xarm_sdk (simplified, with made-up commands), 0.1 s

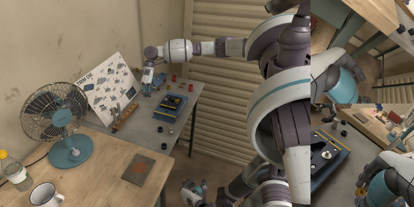R 617 -431 911, 1 2 -100, 5 100 2, 18, tips 21 37 153, 34 75 154, 9 76 154. L 222 25 778, -20 -90 -39, -87 -2 49, 40, tips 21 -27 153, 30 -88 155, 6 -88 154. Base. Camera 211 596 1695, 26 -74 -62, -95 -31 -4
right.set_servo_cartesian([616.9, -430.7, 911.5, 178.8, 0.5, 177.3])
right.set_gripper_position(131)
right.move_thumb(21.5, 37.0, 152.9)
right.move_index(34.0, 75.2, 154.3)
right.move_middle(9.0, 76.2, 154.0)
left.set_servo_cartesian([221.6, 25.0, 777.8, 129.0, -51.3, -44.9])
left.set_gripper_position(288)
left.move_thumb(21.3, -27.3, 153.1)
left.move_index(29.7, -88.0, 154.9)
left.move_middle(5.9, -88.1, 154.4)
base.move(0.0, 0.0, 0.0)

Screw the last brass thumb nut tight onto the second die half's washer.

right.set_servo_cartesian([575.2, -418.7, 940.5, 178.4, 0.3, 177.8])
right.set_gripper_position(27)
right.move_thumb(22.3, 51.1, 149.3)
right.move_index(32.6, 67.6, 152.0)
right.move_middle(8.7, 69.6, 151.6)
left.set_servo_cartesian([220.6, 25.0, 777.8, 129.0, -51.3, -45.0])
left.move_thumb(20.7, -27.1, 153.1)
base.move(0.1, -0.1, 0.0)
